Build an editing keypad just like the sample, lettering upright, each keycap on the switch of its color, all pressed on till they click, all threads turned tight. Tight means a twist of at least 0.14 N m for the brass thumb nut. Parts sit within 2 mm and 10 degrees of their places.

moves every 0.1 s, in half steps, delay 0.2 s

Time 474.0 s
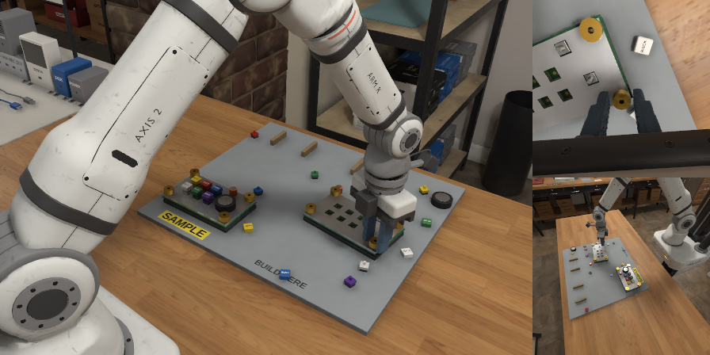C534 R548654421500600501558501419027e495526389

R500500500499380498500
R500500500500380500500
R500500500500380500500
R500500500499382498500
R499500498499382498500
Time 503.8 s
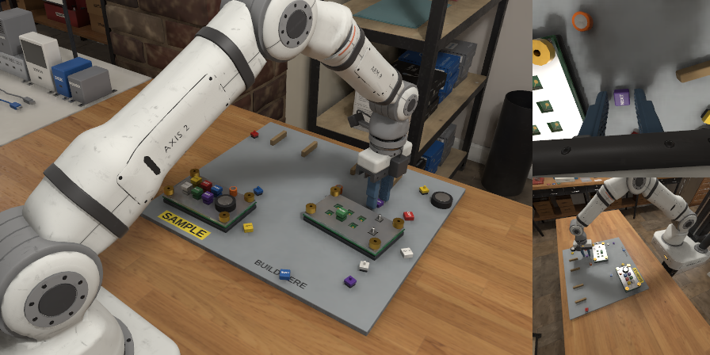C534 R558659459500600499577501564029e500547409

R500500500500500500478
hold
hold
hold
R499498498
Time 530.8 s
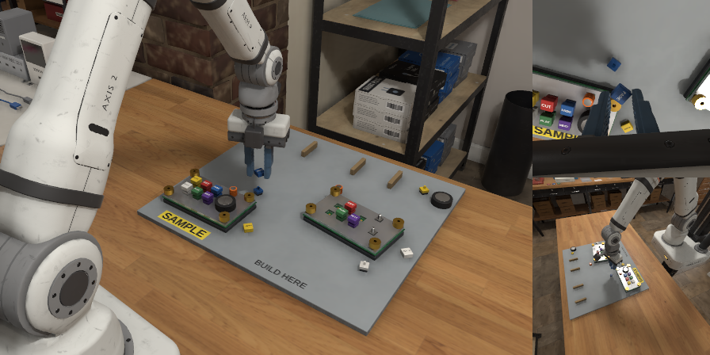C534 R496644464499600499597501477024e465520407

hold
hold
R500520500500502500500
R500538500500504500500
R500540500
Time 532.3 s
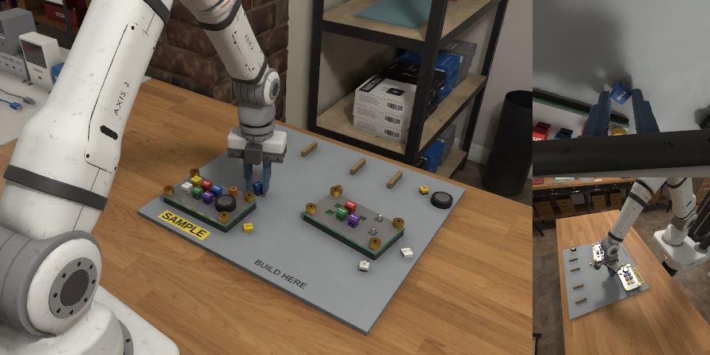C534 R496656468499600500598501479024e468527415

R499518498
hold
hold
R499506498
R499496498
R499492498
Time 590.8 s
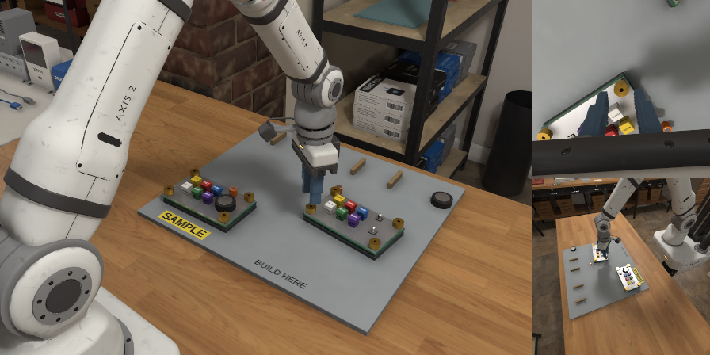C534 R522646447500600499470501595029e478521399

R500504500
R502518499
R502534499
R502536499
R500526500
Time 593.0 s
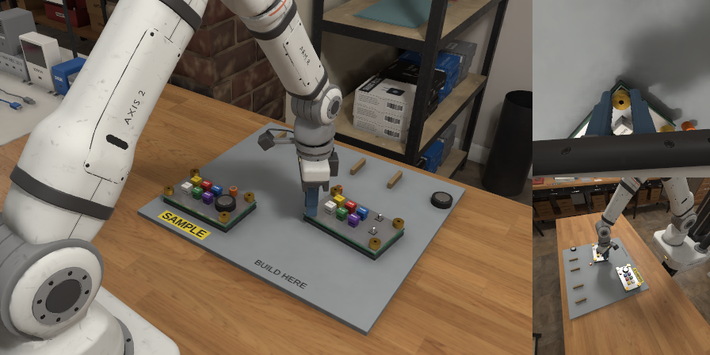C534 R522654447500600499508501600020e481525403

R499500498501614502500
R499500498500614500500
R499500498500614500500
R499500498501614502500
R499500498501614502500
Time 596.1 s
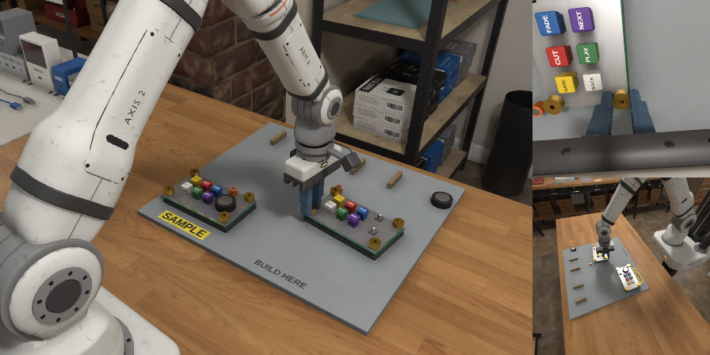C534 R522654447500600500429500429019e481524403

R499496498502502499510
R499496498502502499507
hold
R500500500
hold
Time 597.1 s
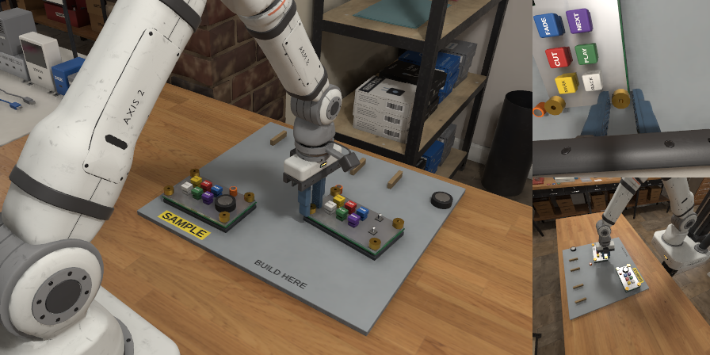C534 R522653447501600501428501431026e480523402

R535470546500526500500
R549488566500538500500
R554498574500544500500
R553506575500544500500
R551512569500540500500
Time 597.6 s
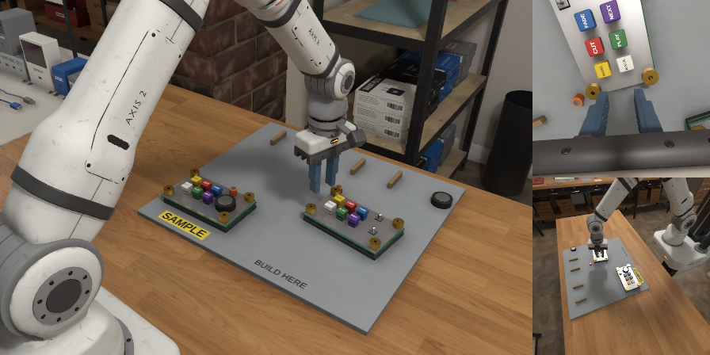C534 R529646457501600500415501447029e481525403

R538526551500530500500
R523534530502518499500
R508526511
hold
hold
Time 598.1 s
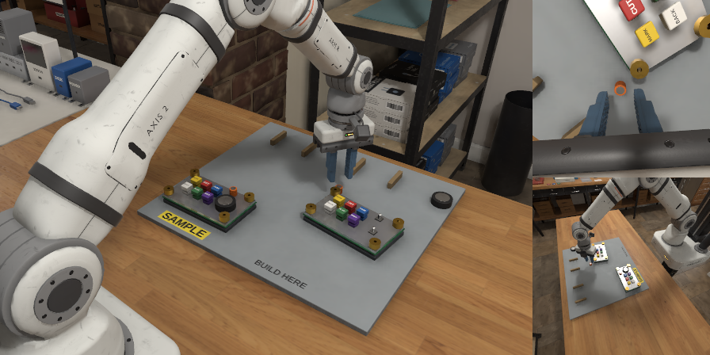C534 R539652470501600500404500471029e489539413

hold
R500516500
R500532500
R500534500
R500524500
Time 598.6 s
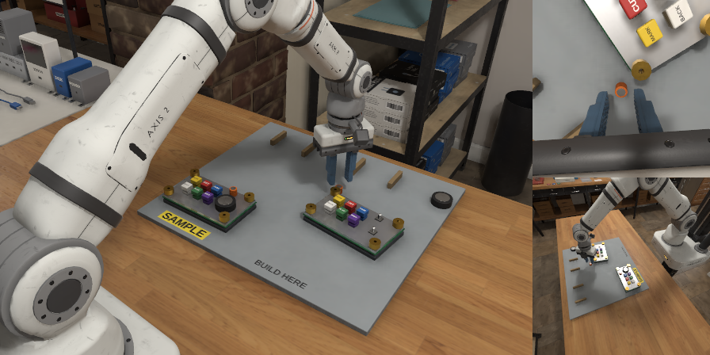C534 R539655470501600500404501471029e489541414

R500514500
R500508500
R500504500
hold
R499500498500500500478
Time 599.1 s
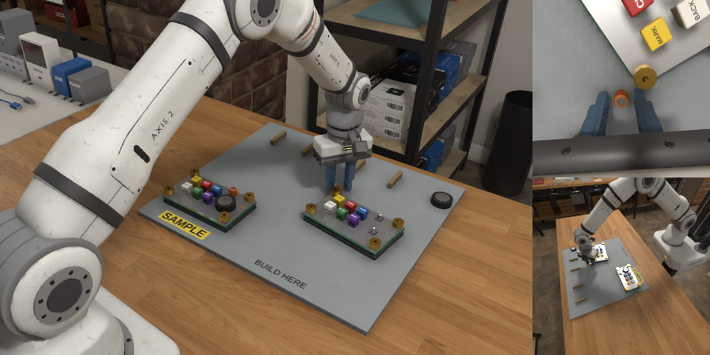C534 R539659470501600500404501471029e490543415

hold
hold
hold
hold
hold
hold
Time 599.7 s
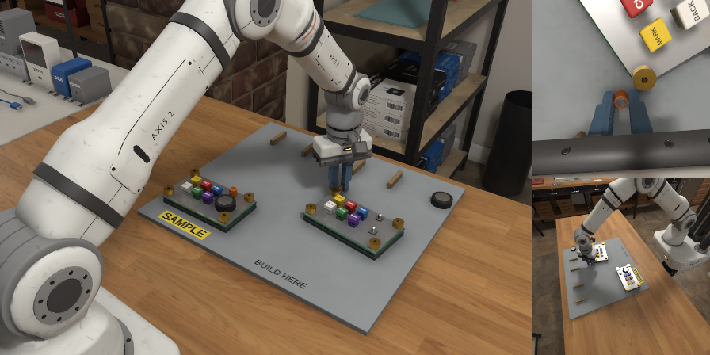C534 R539659470501600500404501471015e490543415

hold
R500480500
R500460500
R500448500
R502450496
R514450475500490500500
R526452450500478500500
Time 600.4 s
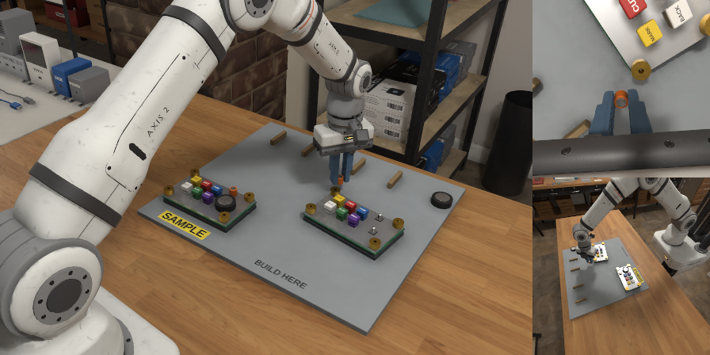C534 R539652470501600500404501471015e489539414

R539462426500470500500
R546474416498464501500
R550480411498462501500
R547484413500462500500
R537498428500470500500
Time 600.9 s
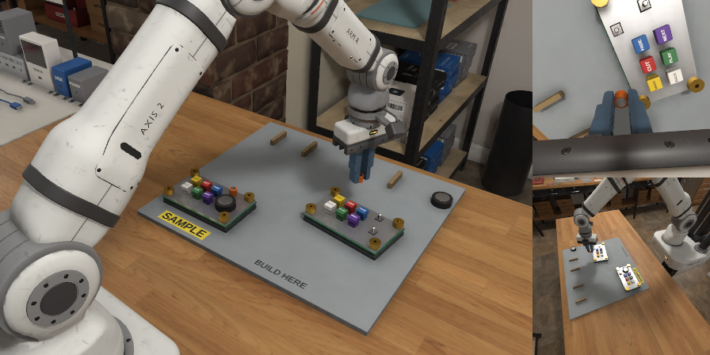C534 R547642455500600501414501450015e490532404

R526514450499478498500
R514516475
hold
R499498498500500500500
hold
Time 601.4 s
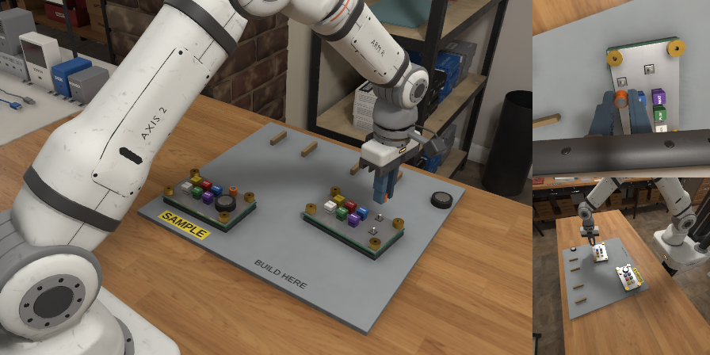C534 R555643441501600501425501434015e494529396

hold
R500518500
R500536500
R500540500
R500528500
R500516500
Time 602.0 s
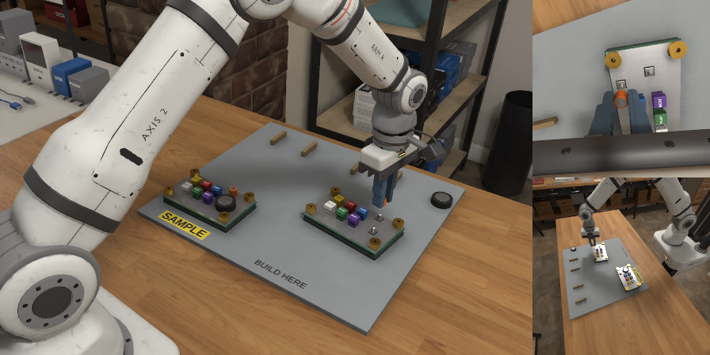C534 R555648441500600501425501434015e496532397

R500510500
R500508500
R500508500
R499510498
R500514500
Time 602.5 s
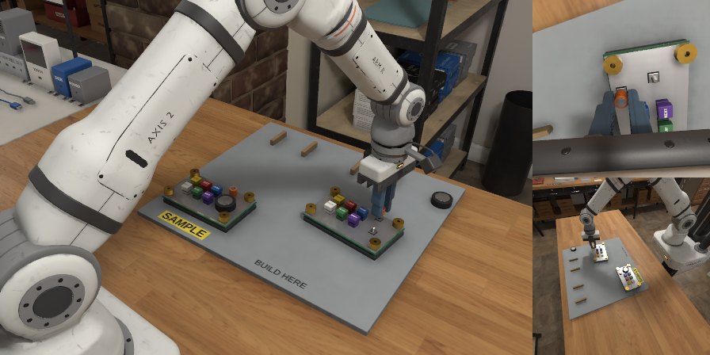C534 R555651441500600501425501434015e497533398

R500514500
R500514500
R500516500
R500520500
R500522500
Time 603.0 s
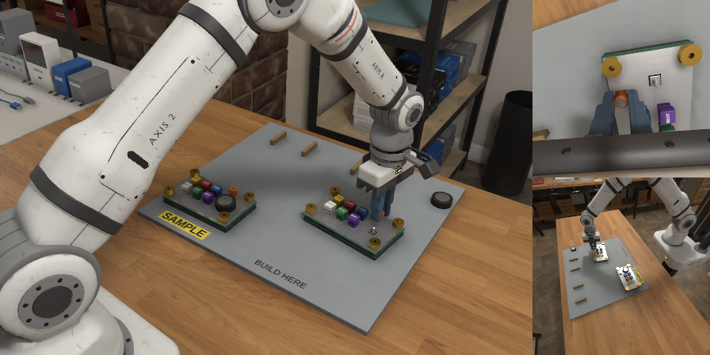C534 R555654441501600501425501434015e497534399

hold
hold
hold
R500504500
R500496500
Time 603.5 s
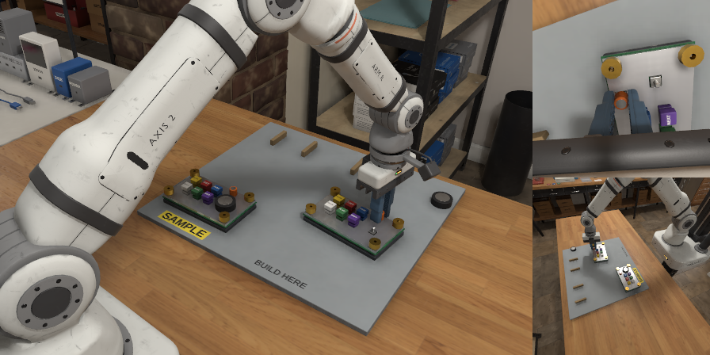C534 R555654441501600501425501434015e498535399

R500494500
hold
hold
R500492500500500500510
R500492500500500500506
hold
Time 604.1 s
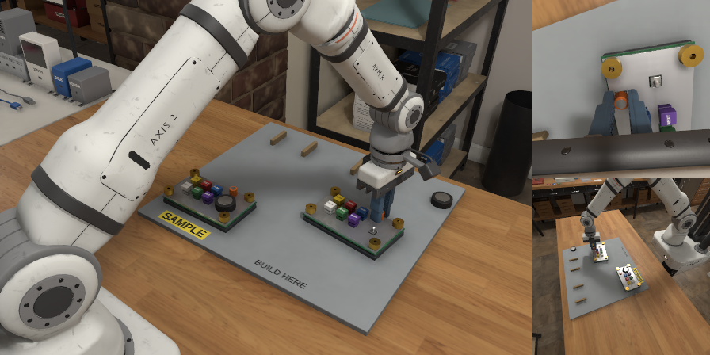C534 R555654441500600501425501434015e498535399

R499500498
hold
hold
hold
hold
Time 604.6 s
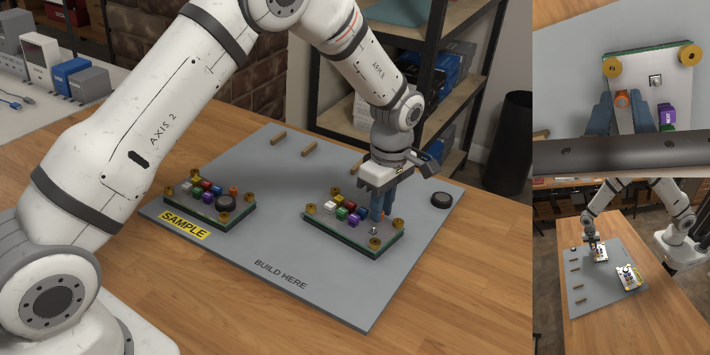C534 R555653441500600501425501434021e497534399

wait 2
R500480500
R504462502500500500533
R528458515500502500500
R554472528500504500500
R578488541500504500500
R585496545500506500500
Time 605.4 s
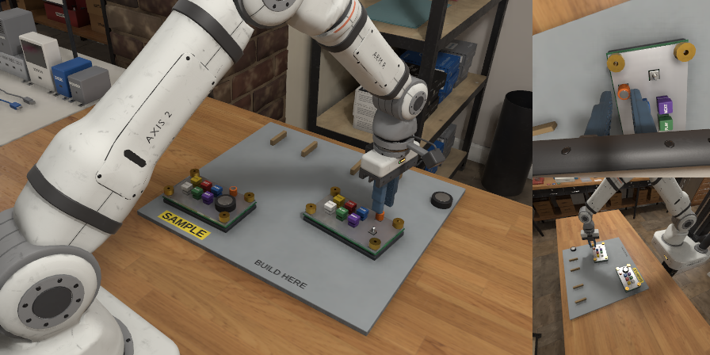C534 R556648442501600501425501434022e497533398

R588500546500506500500
R588502546500506500500
R587506547500506500500
R580512544502506499500
R559526532
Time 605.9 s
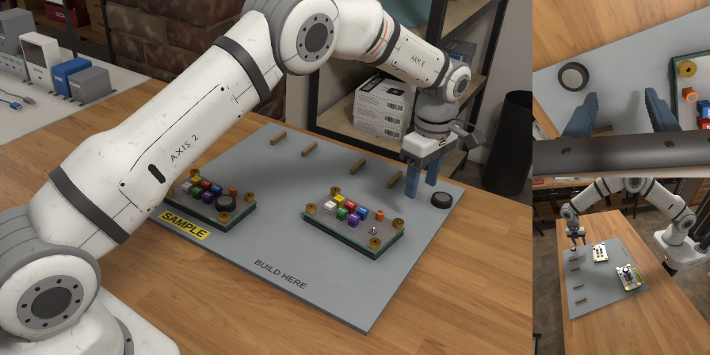C534 R578646453500600500422500438054e508551404

R535536519500502497500
R516526509
hold
hold
hold
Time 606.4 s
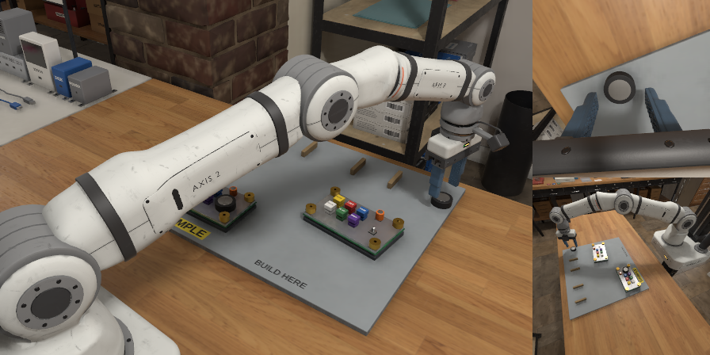C534 R591652460500600500420500440054e515575408

R500516500
R502532499
R502536499
R501524502
R500512500
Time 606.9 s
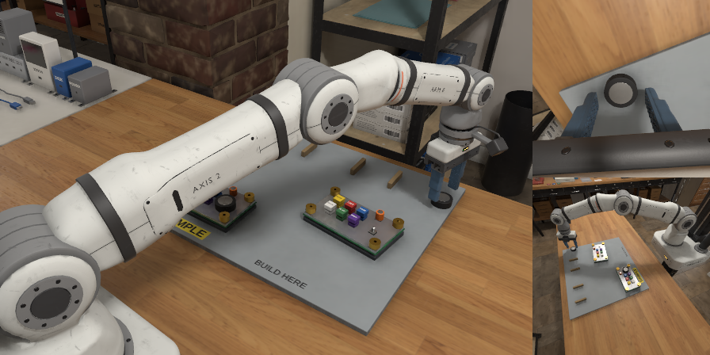C534 R591655460501600500420501440054e516577409

R500508500
hold
hold
hold
R499498498500500500476
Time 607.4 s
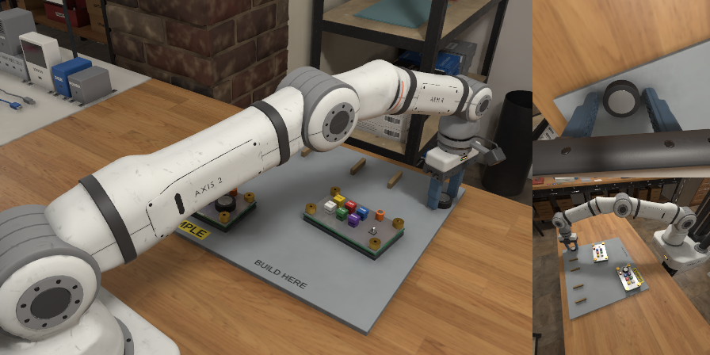C534 R591659460501600500420501440054e516579409

hold
R500500500
hold
hold
hold
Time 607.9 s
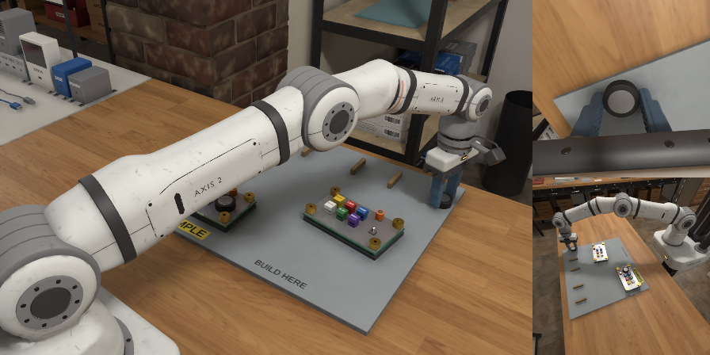C534 R591659460501600500420501440040e516579409

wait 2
R500494500
R497484500
R491454494
R481428487500502500500
R460424472
R437442456501504502500
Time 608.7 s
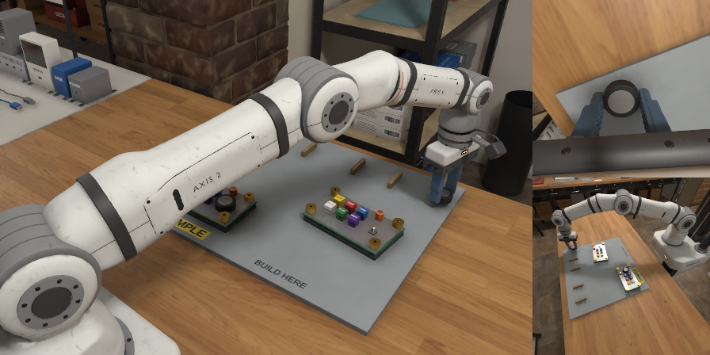C534 R590653460501600500420501440040e515575408

R421462443501506502500
R412476437498506501500
R408484435498506501500
R409486437
R411484436498506501500
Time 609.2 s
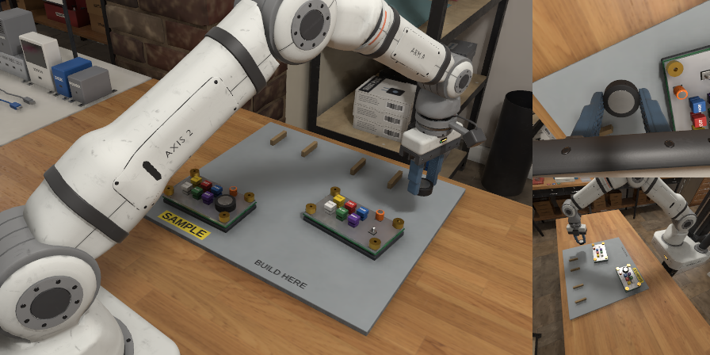C534 R570642446501600501417501444040e502539399

R415488438498506501500
R428502450
R449516465500502503500
R475516481
hold
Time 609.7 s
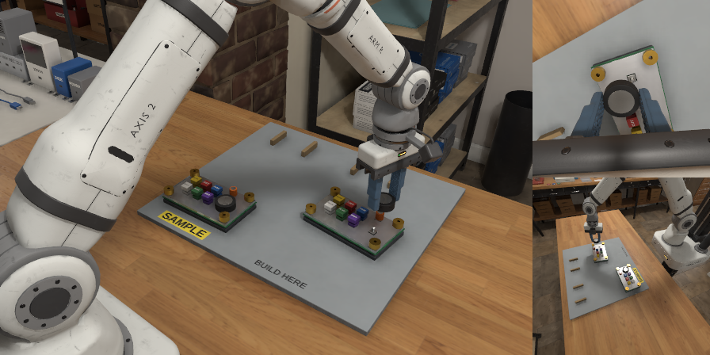C534 R551641432501600501415501447040e491524391

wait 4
R500500500
hold
hold
R500500500
hold
hold
R500522500
R500544500
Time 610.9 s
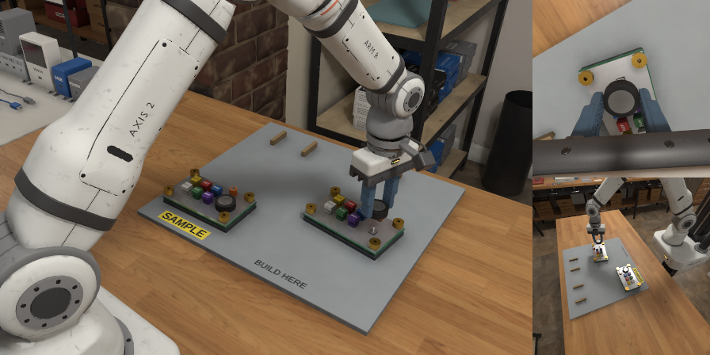C534 R550642431500600500415500447040e491524391

R500546500
R500528500
R497514500
R500510500
R501510502
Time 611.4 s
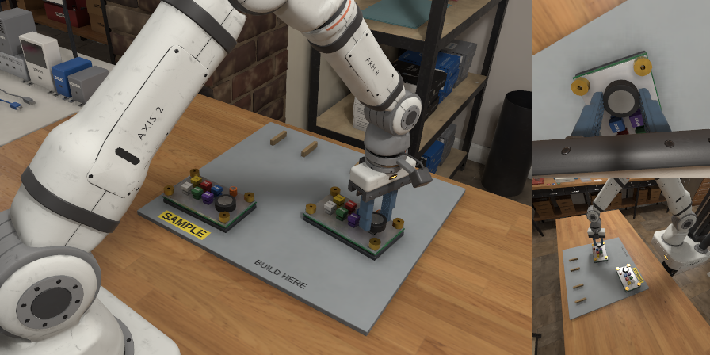C534 R550650431500600500415500447040e494528393

R500508500
R500510500
R500512500
R500514500
R500514500
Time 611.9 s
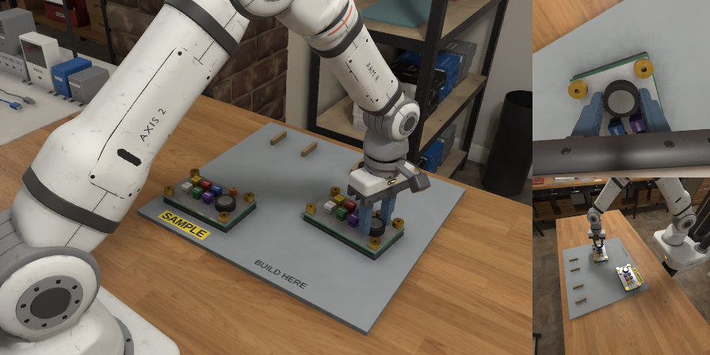C534 R550653432500600500415500447040e495529394

R500520500
R500522500
R500524500500500500500
hold
hold
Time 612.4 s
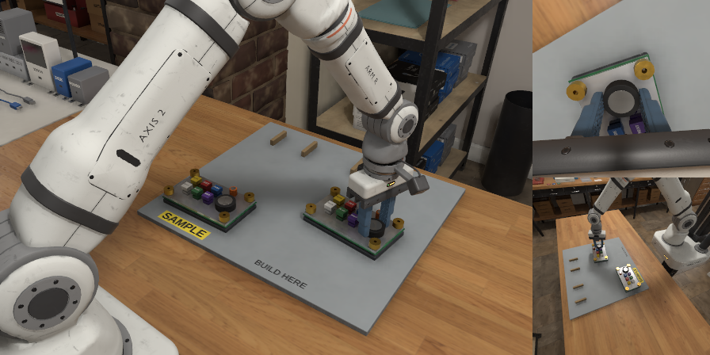C534 R550653432501600501415501447040e495529394

R500510500
R500498500
R500494500
hold
hold
R500494500500500500510
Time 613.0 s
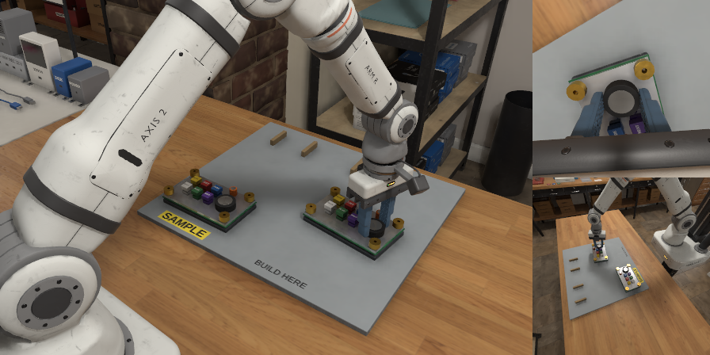C534 R550653432501600501415501447040e495529394

R500494500500500500507
hold
hold
hold
hold
hold
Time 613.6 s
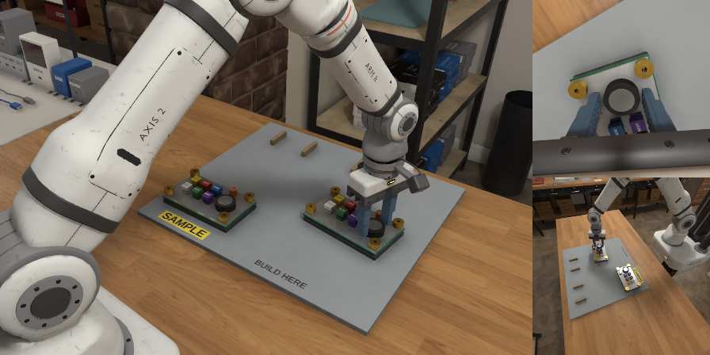C534 R550653432501600501415501447047e495528394

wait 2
R499468498
R497436495500500500540
R482416485500502500540
R463422472500502500540
R442438455500500500540
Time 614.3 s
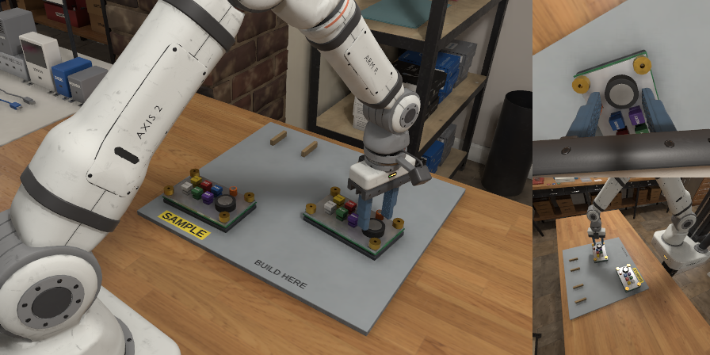C534 R550647431501600501415501447047e492525392

R425454442498498501540
R418464438498500501540
R420470441498500501532
R433476449
R451482461
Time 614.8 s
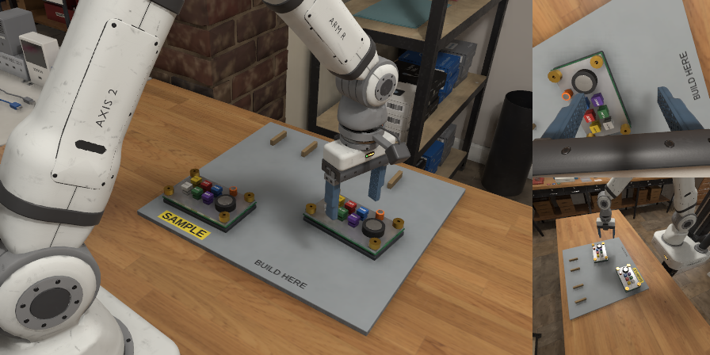C534 R532631419501600501415501448091e473509378

R473490480
hold
hold
hold
hold
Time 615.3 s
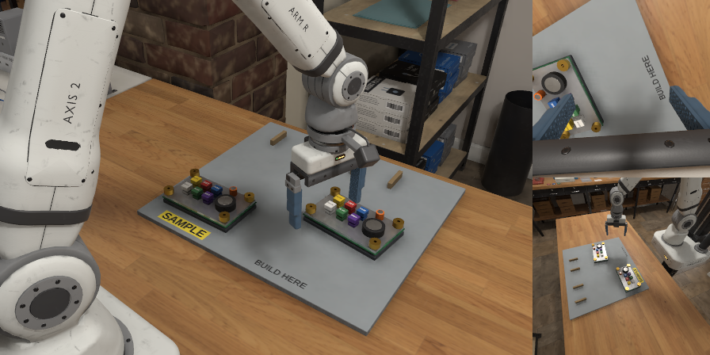C534 R523628412501600500415501447110e467505374

hold
hold
hold
hold
hold
